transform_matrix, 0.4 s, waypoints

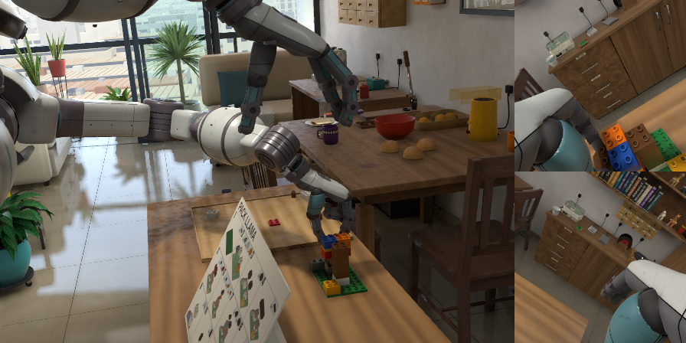R 602 -348 501, 0 0 -100, 100 0 0, 119, tips 21 -14 152, 30 130 154, 6 130 155. L 792 87 105, -1 -2 -100, -100 1 1, 15, tips 21 -33 153, 23 -82 155, 9 -56 79. Base. Camera 391 -1149 684, 17 94 -30, 98 -21 -7
right matrix: 0.000 1.000 -0.002 0.602 1.000 0.000 0.000 -0.348 0.000 -0.002 -1.000 0.501; gripper: 0.119; thumb: 0.021 -0.014 0.152; index: 0.030 0.130 0.154; middle: 0.006 0.130 0.155
left matrix: -0.010 -1.000 -0.005 0.792 -1.000 0.010 -0.021 0.087 0.021 0.005 -1.000 0.105; gripper: 0.015; thumb: 0.021 -0.033 0.153; index: 0.023 -0.082 0.155; middle: 0.009 -0.056 0.079
base: 0.000 0.000 0.000

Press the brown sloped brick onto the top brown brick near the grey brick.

right matrix: 0.000 1.000 -0.002 0.602 1.000 0.000 -0.001 -0.348 -0.001 -0.002 -1.000 0.501
left matrix: -0.009 -1.000 -0.007 0.792 -1.000 0.009 -0.020 0.088 0.021 0.007 -1.000 0.114; gripper: 0.025; thumb: 0.021 -0.025 0.152; index: 0.022 -0.090 0.154; middle: 0.009 -0.055 0.085
